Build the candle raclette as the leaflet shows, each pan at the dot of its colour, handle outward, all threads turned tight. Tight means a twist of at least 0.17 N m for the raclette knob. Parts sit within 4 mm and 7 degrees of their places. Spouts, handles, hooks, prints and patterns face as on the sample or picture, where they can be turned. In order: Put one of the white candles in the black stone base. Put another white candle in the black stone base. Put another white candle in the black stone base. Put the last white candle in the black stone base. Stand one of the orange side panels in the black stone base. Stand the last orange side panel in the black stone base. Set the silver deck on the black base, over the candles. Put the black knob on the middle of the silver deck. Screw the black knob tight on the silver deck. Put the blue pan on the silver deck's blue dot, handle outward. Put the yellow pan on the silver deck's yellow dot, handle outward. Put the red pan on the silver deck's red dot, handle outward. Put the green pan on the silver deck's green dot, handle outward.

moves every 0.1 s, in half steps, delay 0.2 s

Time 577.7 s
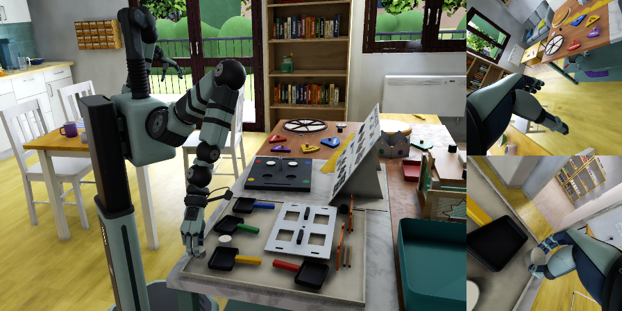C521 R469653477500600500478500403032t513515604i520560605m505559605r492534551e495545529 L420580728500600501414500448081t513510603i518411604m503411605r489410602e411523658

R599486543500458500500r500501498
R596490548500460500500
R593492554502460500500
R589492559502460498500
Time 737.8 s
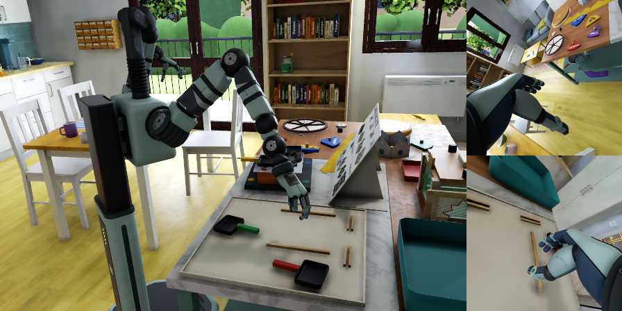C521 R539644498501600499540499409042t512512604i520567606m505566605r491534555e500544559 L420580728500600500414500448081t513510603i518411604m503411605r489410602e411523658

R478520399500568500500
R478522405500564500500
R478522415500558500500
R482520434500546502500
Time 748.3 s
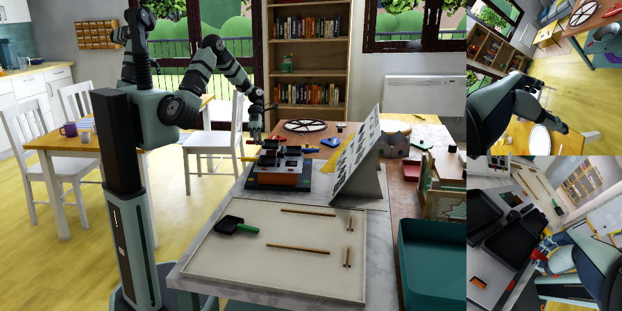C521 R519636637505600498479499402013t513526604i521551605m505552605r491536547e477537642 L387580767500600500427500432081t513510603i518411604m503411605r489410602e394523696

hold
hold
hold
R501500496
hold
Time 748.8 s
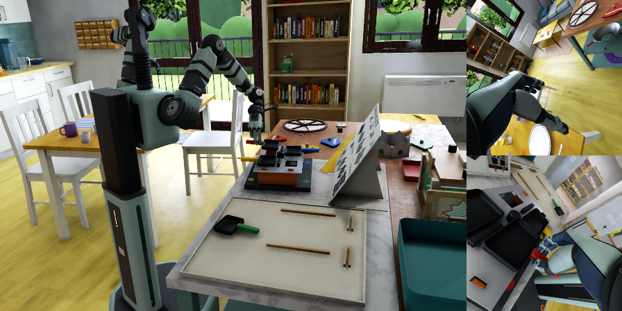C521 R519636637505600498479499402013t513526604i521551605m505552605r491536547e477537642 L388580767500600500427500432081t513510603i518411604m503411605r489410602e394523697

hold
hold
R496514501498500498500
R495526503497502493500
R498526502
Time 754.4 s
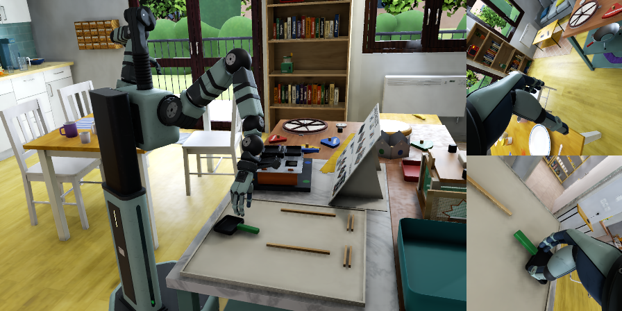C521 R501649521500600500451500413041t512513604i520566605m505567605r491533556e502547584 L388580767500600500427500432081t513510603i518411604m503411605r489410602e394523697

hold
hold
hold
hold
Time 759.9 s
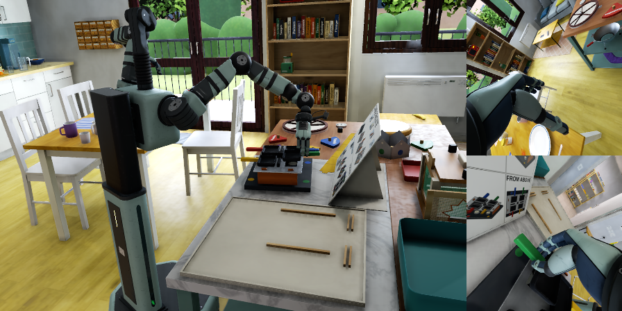C521 R561636599496600500480499402013t513524604i520549606m505550606r491535547e502553634 L388580767500600500427500432081t513510603i518411604m503411605r489410602e393523696

R498498500
hold
hold
hold
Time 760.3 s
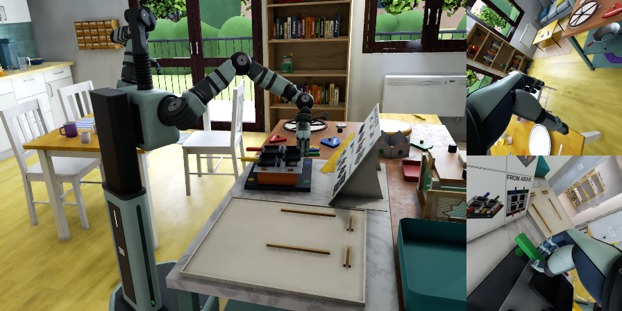C521 R561637599496600500480499402013t514524604i520549606m504549605r491536546e502554633 L388580767500600500427500432081t513510603i518411604m503411605r489410602e393523696

R496512499500502502500
R495524503501504506500
R498524502t501521493
R498518500500502502500
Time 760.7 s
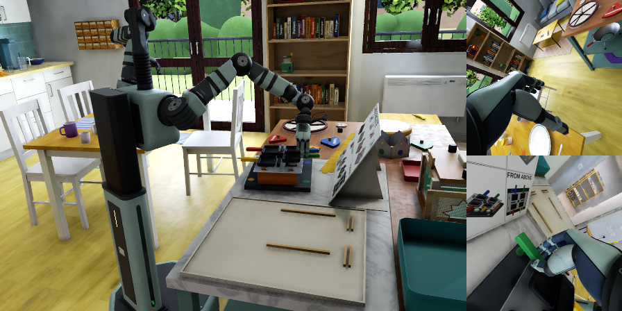C521 R560639600495600500479499402013t514524604i520549606m504549605r491536546e503554633 L388580767500600500427500432081t513510603i518411604m503411605r489410602e393523696

R496514499
R496512499
hold
hold
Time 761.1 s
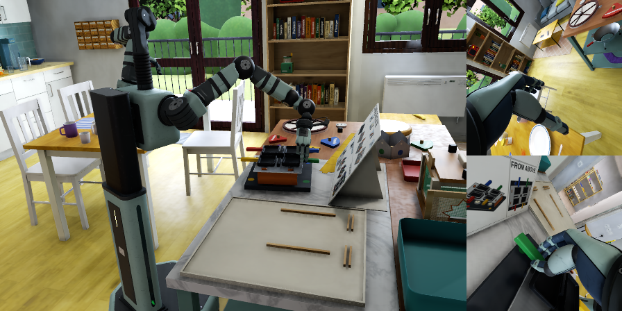C521 R560643600493600500478498403013t514524604i520549606m504549605r491536546e505558633 L388580767500600500427500432081t513510603i518411604m503411605r489410602e393523696

hold
hold
hold
R498498500500492500500
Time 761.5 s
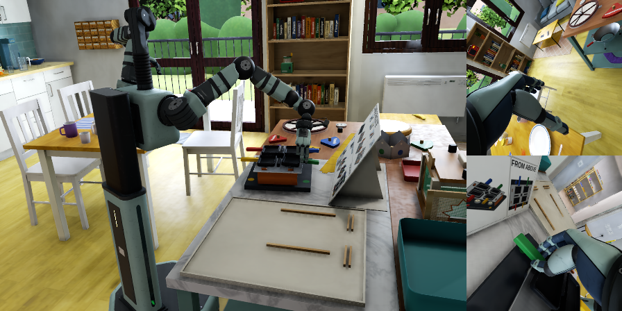C521 R560643600493600500478498403013t514524604i520549606m504549605r491536546e505558633 L388580767500600500427500432081t513510603i518411604m503411605r489410602e393523696

R498496500500486500500
R498498500t500520493i497488495m500492496
R498502500
hold
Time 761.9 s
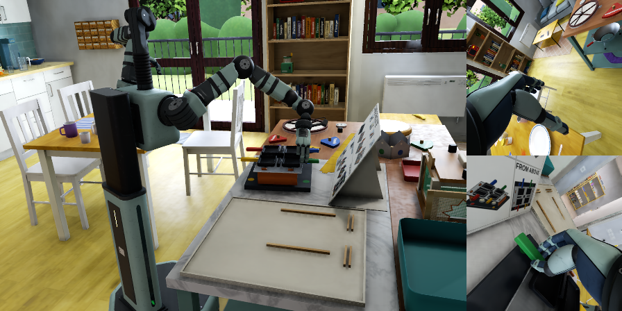C521 R560643600493600500484499401013t514524604i520549606m504549605r491536546e505557634 L388580767500600500427500432081t513510603i518411604m503411605r489410602e394523696

hold
hold
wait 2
R498496498500496500500
R498494498500492500500
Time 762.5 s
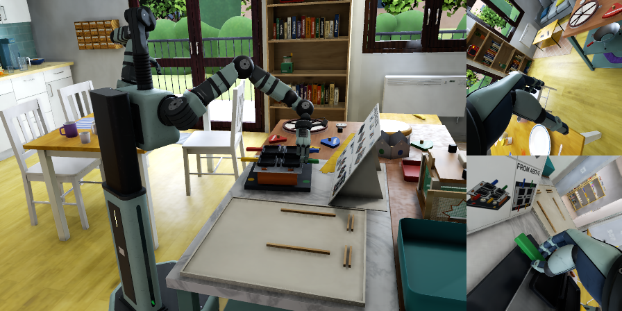C521 R560643600493600500484498401013t513524604i519549606m504549605r491536546e505557634 L388580767500600500427500432081t513510603i518411604m503411605r489410602e393523696

R498498498
R498502498
hold
hold
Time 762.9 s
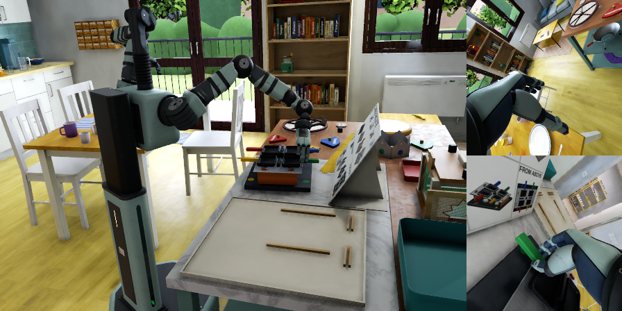C521 R560643600493600499487498401013t513524604i519549606m504549605r491536546e504557634 L388580767500600500427500432081t513510603i518411604m503411605r489410602e393523696

hold
Rt499520493i499489496
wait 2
Rt499511497i499494498m500496498
Rt501500500i499500500m500499500
Rt500499500m500501500
Ri500501500
Rt500500499i500501500m500501500
Ri500502500m500502500
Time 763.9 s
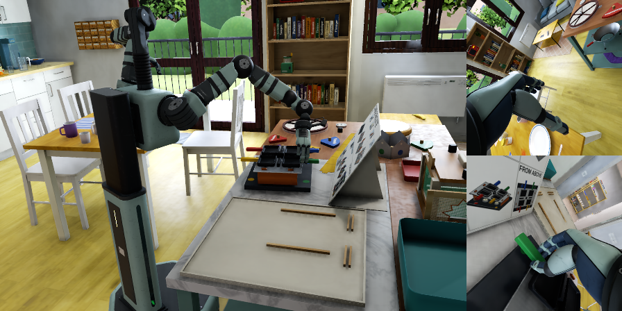C521 R560643600493600499487498401015t514522605i519550606m504549605r491536546e504557634 L388580767500600500427500432081t513510603i518411604m503411605r489410602e393523696

Rt500496500i500505500m500505500
Rt499492500i500510499m500510500r500499504
Rt499490500i501512499m501512500r500499505
Ri501510500m501510500
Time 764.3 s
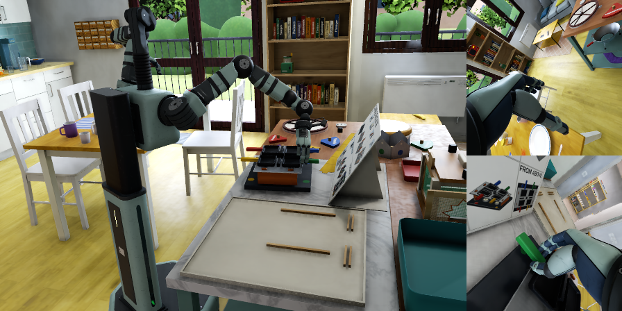C521 R560643600493600499487498401021t513520604i519554606m504553605r491536546e504557634 L388580767500600500427500432081t513510603i518411604m503411605r489410602e393523696

Rt500497500r500499504
Rt500501500m500503500r500499504
hold
Rr500499502
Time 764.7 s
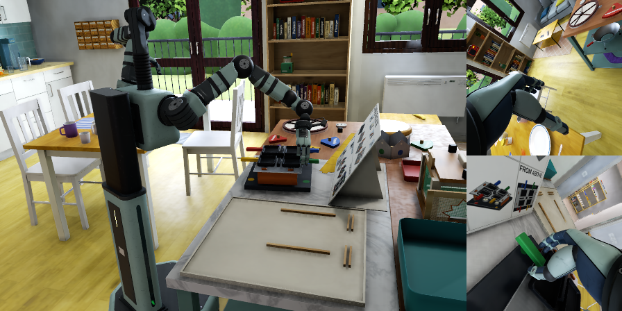C521 R560643600493600499487498401041t512512604i520565606m505565605r491535552e504557634 L388580767500600500427500432081t513510603i518411604m503411605r489410602e393523696

R498494500
R498484500
R498468498
R498450498
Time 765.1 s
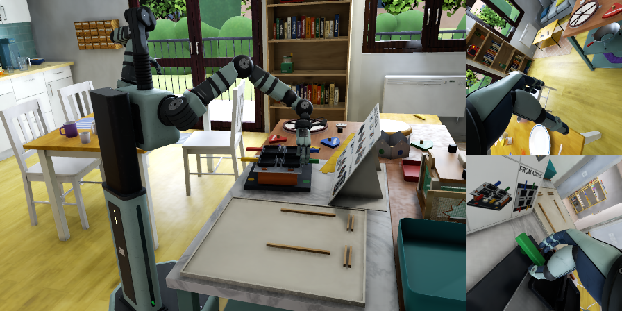C521 R560643600493600499487498401040t513513604i520565606m505566605r491534555e504557634 L388580767500600500427500432081t513510603i518411604m503411605r489410602e393523696

R499438485500500498500
R502432466501500496500
R505438442501500496500
R507452422501500494500
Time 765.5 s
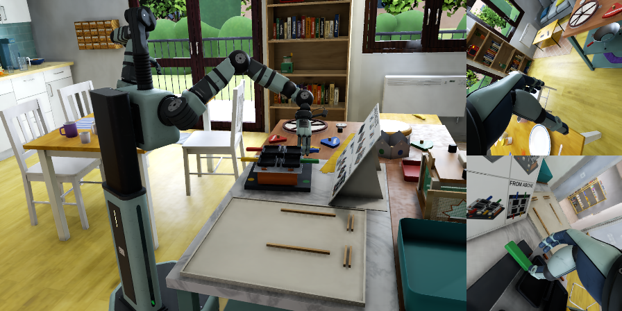C521 R561632597494600499487499401040t513513604i520565606m505566605r491534555e501552634 L388580767500600500427500432081t513510603i518411604m503411605r489410602e393523696

R510466418499500494500
R510474426499500494500
R506480444
R502486464e504500491
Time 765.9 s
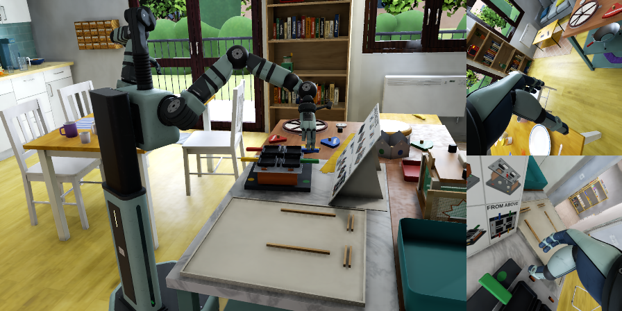C521 R563622582498600500487500401040t513513604i520566606m505566605r491534555e500547627 L388580767500600501427500432081t513510603i518411604m503411605r489410602e393523696

R500492482500500498500
hold
hold
hold
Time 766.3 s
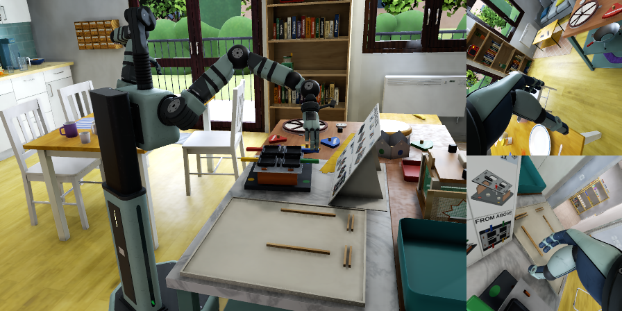C521 R564620575500600500487500401040t513513604i520566606m505566605r491534555e501546624 L388580767500600500427500432081t513510603i518411604m503411605r489410602e394523697

hold
hold
hold
hold
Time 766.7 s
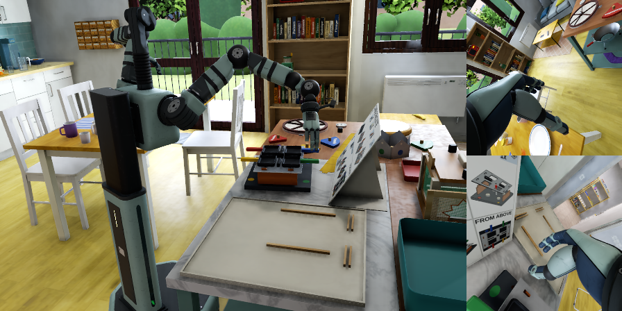C521 R564620575500600500487500401040t513513604i520566606m505566605r491534555e501546624 L388580767500600500427500432081t513510603i518411604m503411605r489410602e394523697

hold
hold
hold
hold
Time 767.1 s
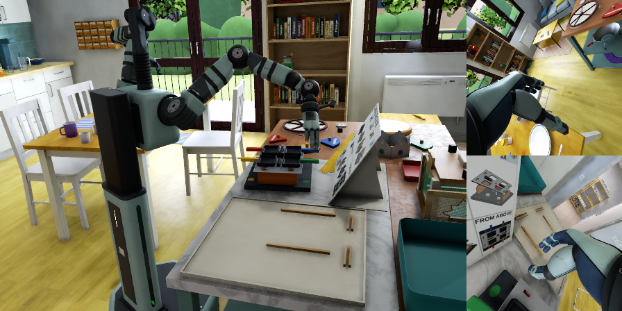C521 R564620575500600500487500401040t513513604i520566606m505566605r491534555e501546624 L388580767500600500427500432081t513510603i518411604m503411605r489410602e394523697

done
